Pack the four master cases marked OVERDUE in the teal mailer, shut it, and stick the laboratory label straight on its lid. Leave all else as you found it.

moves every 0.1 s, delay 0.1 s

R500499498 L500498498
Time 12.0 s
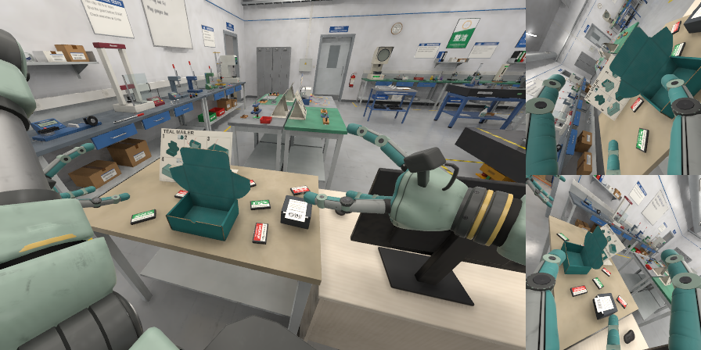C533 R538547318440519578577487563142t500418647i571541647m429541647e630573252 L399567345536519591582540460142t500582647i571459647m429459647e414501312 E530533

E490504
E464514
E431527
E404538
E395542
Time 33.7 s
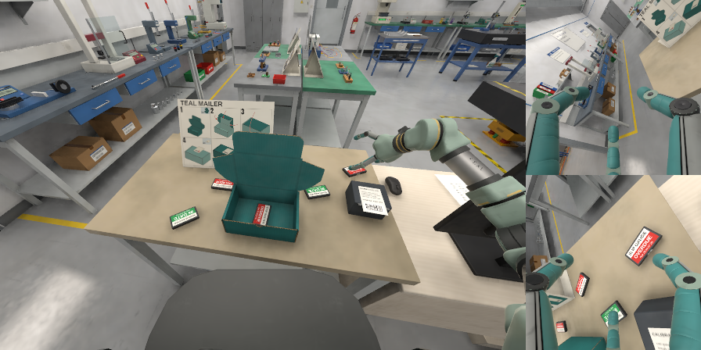C545 R600612387479577560525564427125t500429647i561535647m439535646e629582284 L354563278485519597592540507077t500547647i540477647m460477647e384496257 E500545

R518538544
R511536530
R505526516
hold
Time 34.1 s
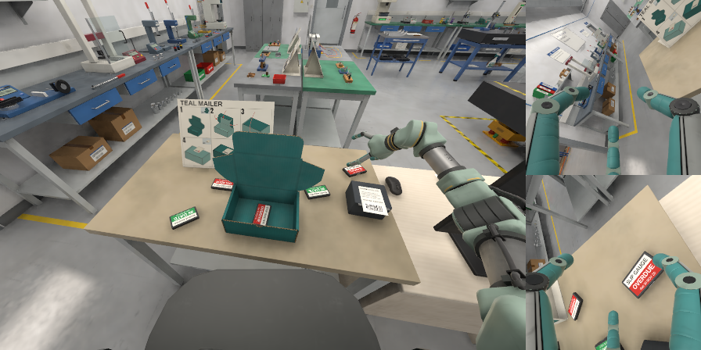C545 R607623402479577560525564427125t500429647i561535647m439535646e619584296 L354563278485519597592540507077t500547647i540477647m459477647e384496256 E500545

hold
hold
hold
R500499499
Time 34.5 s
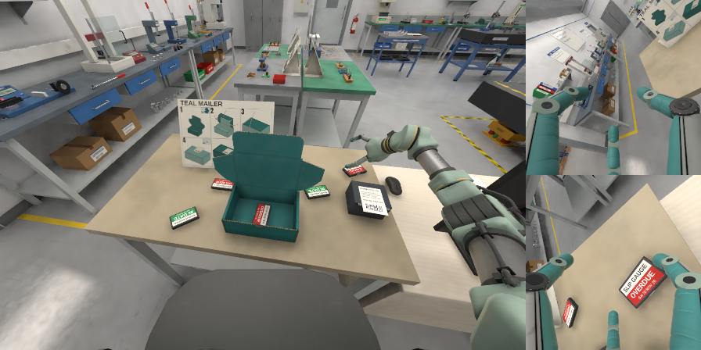C545 R607627404479577561525564427125t500429647i561535647m439535646e616585298 L354563277485519597592540507077t500547647i540477647m459477647e384496256 E500545

R500500499
R501506499
R502513499
R503521499
R503526499
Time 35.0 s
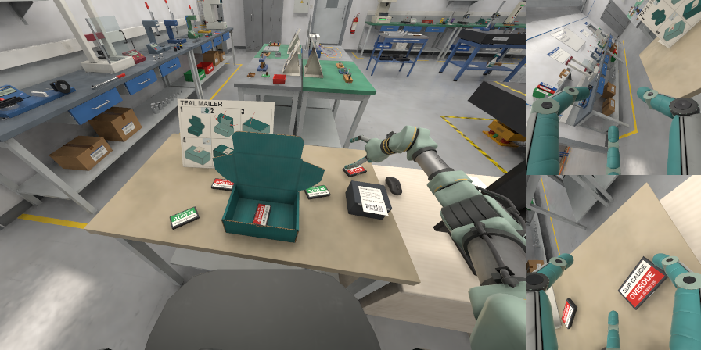C545 R607629404479577561525564427125t500429647i561535647m439535646e616586298 L354563278485519597592540507077t500547647i540477647m459477647e384496256 E500545

R502526499
R501524499
R501515499
R500508499
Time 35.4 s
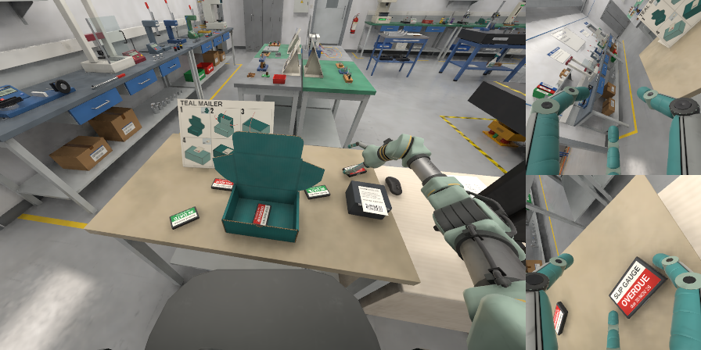C545 R608637404479577560525564427125t500429647i561535647m439535646e614589298 L354563278485519597592540507077t500547647i540477647m459477647e384496256 E500545

hold
hold
hold
Ri500502499
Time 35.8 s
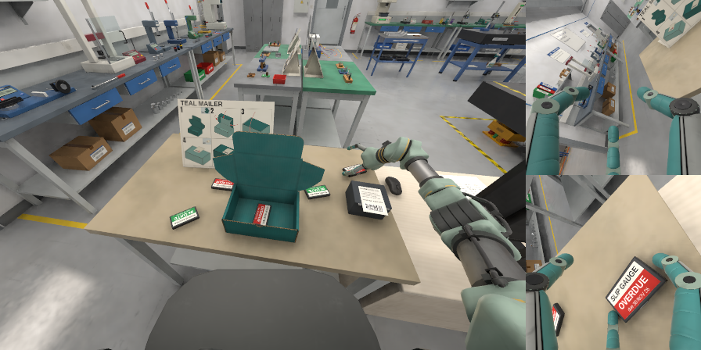C545 R608638405479577561525564427124t500429647i561534647m439534646e613590299 L354563278485519597592540507077t500547647i540477647m460477647e384496257 E500545

Rt500505500i497500499m505499500
Rt500513500i490495500m512495500
Rt500512500i489495500m512494500
R500499498t500508500i494498500m505497500
Rt500498500i498500500m502499500
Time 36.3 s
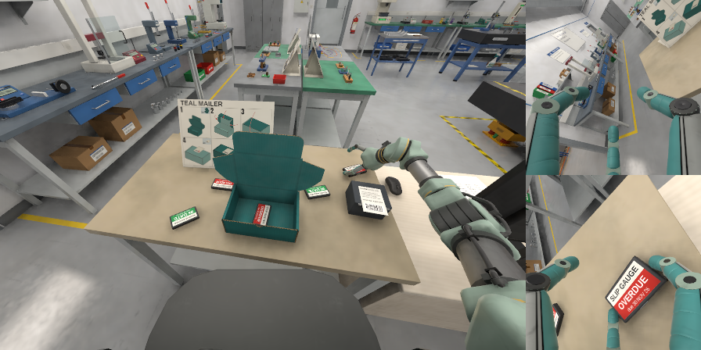C545 R608639404479577560525564427107t500440647i555531646m446531646e613590298 L354563278485519597592540507077t500547647i540477647m460477647e384496256 E500545

Rt500500501i488494501m512494501
Rt500512500i473485498m527485498
Rt500527498i459477492m541477492
Rt500526497i457478490m543479489
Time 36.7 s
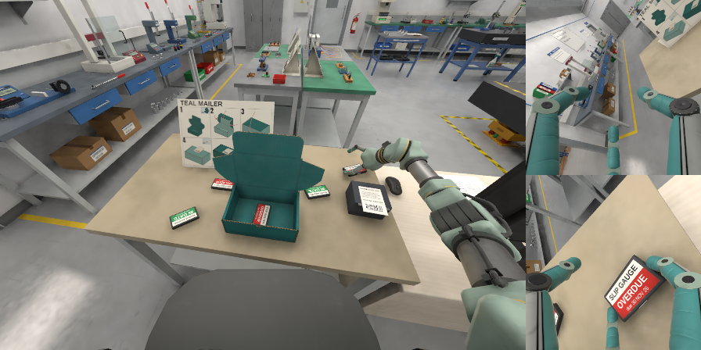C545 R608639404479577560525564427101t500443647i553527647m447527647e613590298 L354563278485519597592540507077t500547647i540477647m459477647e384496256 E500545

Rt500512498i462486493m538487492
Rt500481501i498510500m501511500
Rt500477502i497514501m501515501
Ri497514500m501515500
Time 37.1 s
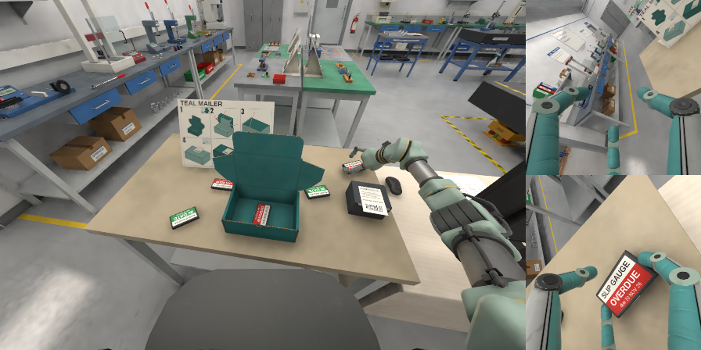C545 R608639404479577561525564427083t500462646i553517646m448516646e613590298 L354563277485519597592540507077t500547647i540477647m460477647e384496256 E500545

Ri495509500m504510500
R500497499i494505500m506506500
R500494499i493503500m507503500
R501489499i493500500m508501500
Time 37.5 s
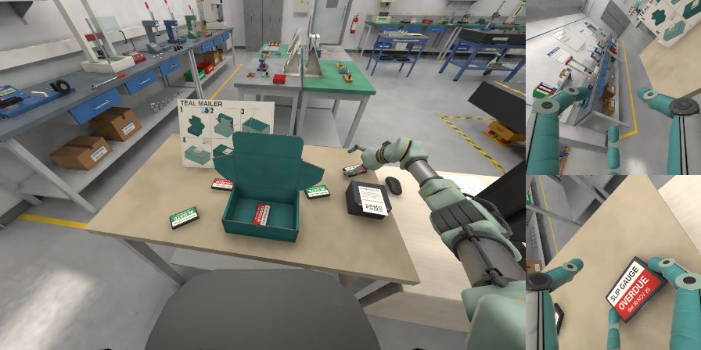C545 R608639404479577561525564427106t500443647i553533646m446533646e613590298 L354563278485519597592540507077t500547647i540477647m460477647e384496256 E500545

R501482498i492498500m508498501
R501475499i491497500m509497501e502493500
R500472498i490495501m510495501
R499472499i490495501m511494501
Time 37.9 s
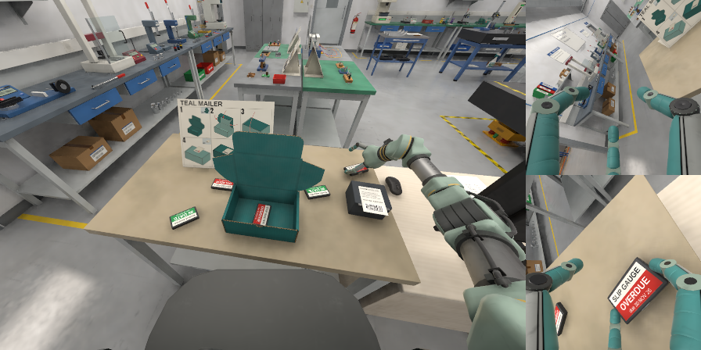C545 R608635404479577561525564427106t500443647i553534646m446535646e614589298 L354563277485519597592540507077t500547647i540477647m460477647e384496256 E500545

R499479499i489494501m512493501
R500486499i489494500m513493500
Ri488494500
Ri487495500m514495500
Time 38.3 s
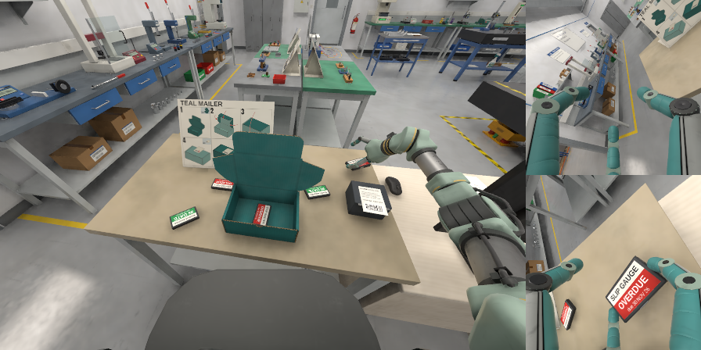C545 R608629404479577561525564427104t500443647i553531646m447531646e615587298 L354563278485519597592540507077t500547647i540477647m460477647e384496256 E500545

Ri486495500m514495500
Ri485496500m515496500
Ri484496500m515496500
Rm516496500
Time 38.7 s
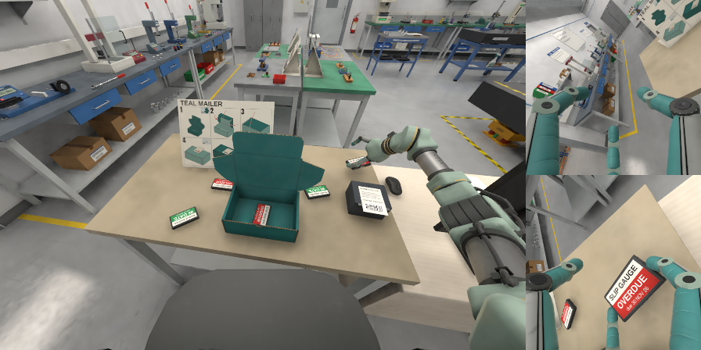C545 R608628404479577561525564427102t500443647i553529646m447529646e615586298 L354563277485519597592540507077t500547647i540477647m459477647e384496256 E500545

R500498498i483496500m517496500
Ri482496500
Rm518496500
R500498498i481496500
Ri480496500m519496500
Rm520496499
Ri479496500
Ri479496499m521495499
R498492496i478496499m522495499
R495482492
R488473481i477496499m523495499
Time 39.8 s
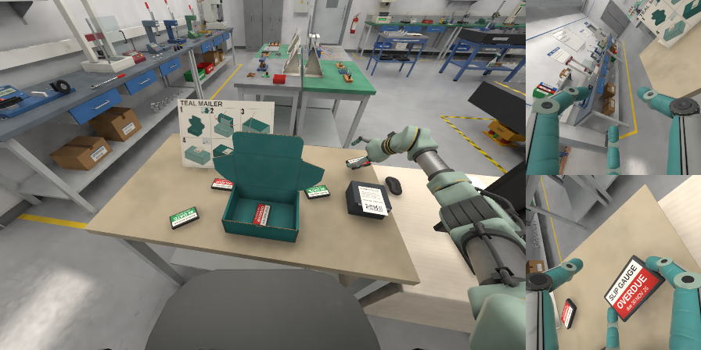C545 R608628404479577561525564427102t500443647i553529646m447529646e616586298 L354563278485519597592540507077t500547647i540477647m459477647e384496256 E500545

R479468465i476496499
R472469451500499500500m524495499
R467474440500497500500i475496498m525495498
R465478436501493500500
